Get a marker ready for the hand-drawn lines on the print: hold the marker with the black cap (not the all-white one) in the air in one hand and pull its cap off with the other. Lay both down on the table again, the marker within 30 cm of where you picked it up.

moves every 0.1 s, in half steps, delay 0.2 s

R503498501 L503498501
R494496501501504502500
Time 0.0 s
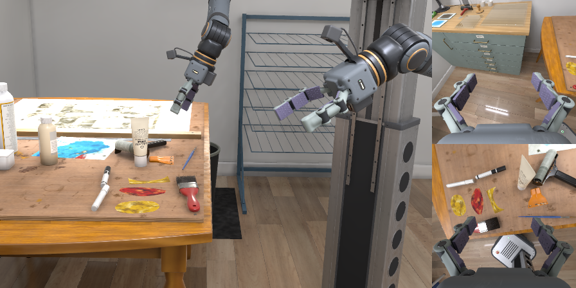C517 R480588622457590494517514597106e514494693 L534556470417550475475508597106e642540537

R479494504502512503496
R462492507503522505500
R452490506506532506488
R450490503507540503500
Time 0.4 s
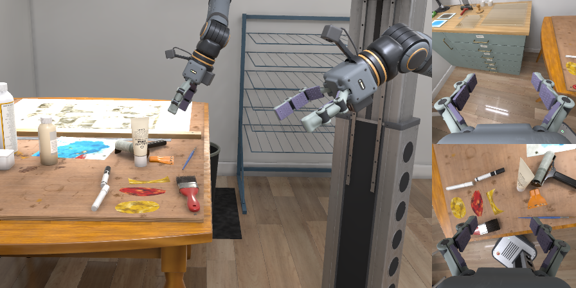C517 R477588622456590497522514597102e515496693 L534556470417550475475508597106e642540537

R454490498506544499480
R454492491505544497500
R453494484504544495481
R450496479501544494500
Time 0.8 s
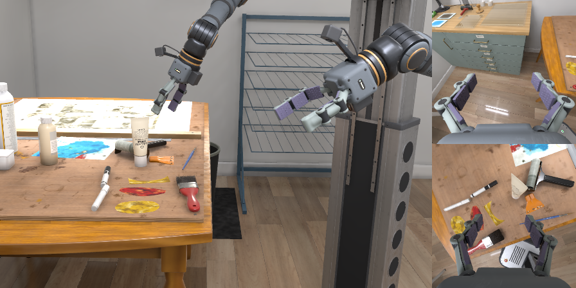C517 R469587622457589511544510589077e522511688 L534556470417550475475508597106e642540537

R446498477500546496482
R440496476499546498500
R438496475499546498481
R436492472500546500500
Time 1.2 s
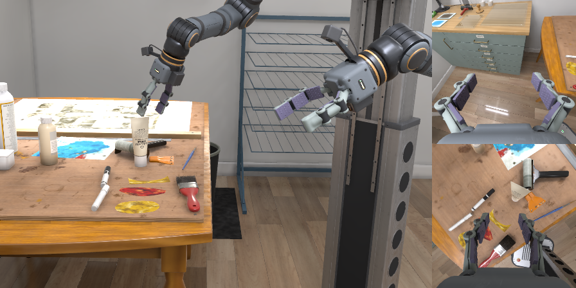C517 R459587618464591522566508574054e523526674 L534556470417550475475508597106e642540537

R437490471500546500485
R438486468500546500500
R439482465500544500500
R441476461500544500500
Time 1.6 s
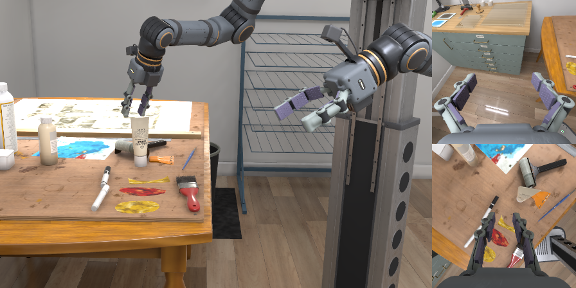C517 R448586613472591531584507554034e518533657 L534556470417550475475508597106e642540537

R445472456501544497500
R450464449501546497500
R456456440502544496500
R467452438502538496500
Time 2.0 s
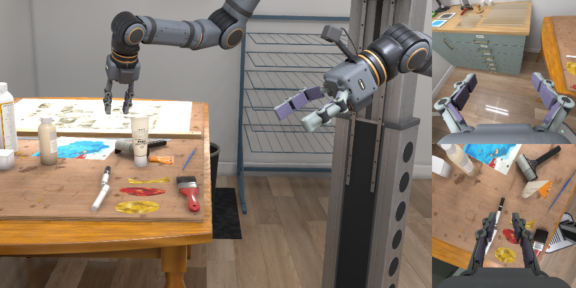C517 R439582606483591537595505530034e509533639 L534556470417550475475508597106e642540537

R477452439503532493500
R487462456501522494500
R494476475
hold
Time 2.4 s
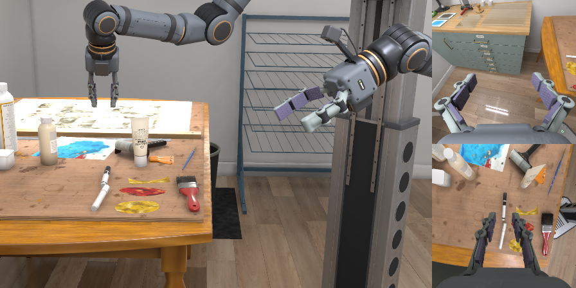C517 R433575596494591541599502511034e502528622 L534556469417550475475508597106e643540537

hold
hold
hold
hold
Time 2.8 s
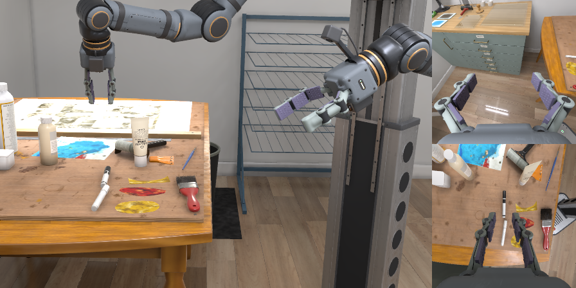C517 R433573595495591541600501509034e501527621 L534556470417550475475508597106e643540537

hold
R504498502
hold
R504496502
hold
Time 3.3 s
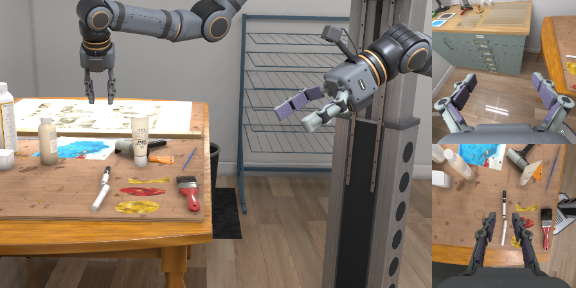C517 R433574595495591541600501509034e501527621 L534556470417550475475508597106e643540537

hold
hold
R503502501 L501502502
R503510501e500512496 L501510502e496514500
R504524502e500526496 L503524501e497528499
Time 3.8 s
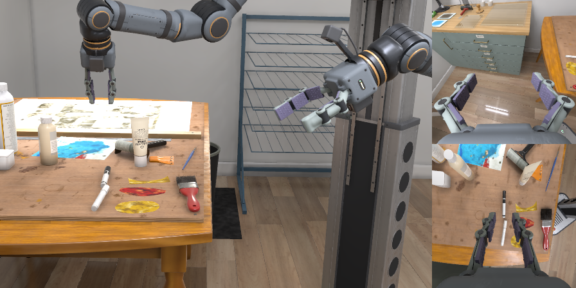C517 R433573595495591541600501509034e501527621 L534556470417550475475508597106e643540537

R502538503e498542497 L503540501e496542498
R501552502e500550496 L503552501e497552499
R501564502e500554496 L503564501e495556503
R503562501e501554494 L501562502e495556503
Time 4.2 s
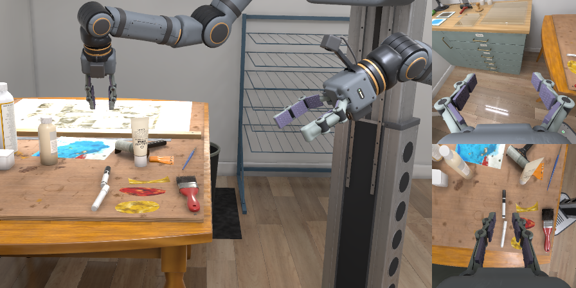C517 R433579595495591541600501509034e501533621 L534562470417550475475508597106e642546537

R503556501e500552496 L501558502e496554500
R503552501e500552496 L501552502e496554500
R501552502e500552496 L503552501e497554499
R501552502e500552496 L503552501e497554499
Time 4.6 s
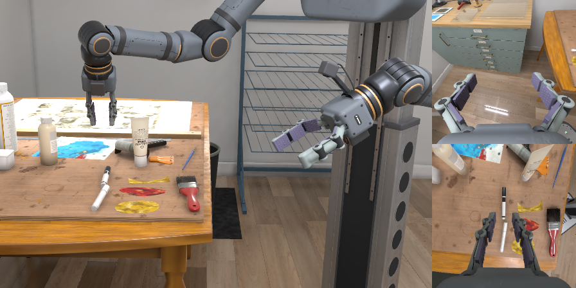C517 R434590595495591541600501509034e501542621 L534573470417550475475508597106e642555538

R501548502e498552497 L503550501e496554498
R503548501e498552497 L503548501e496554498
R503548501e498552497 L503548501e496554498
R503552501e500552496 L503550501e497554499
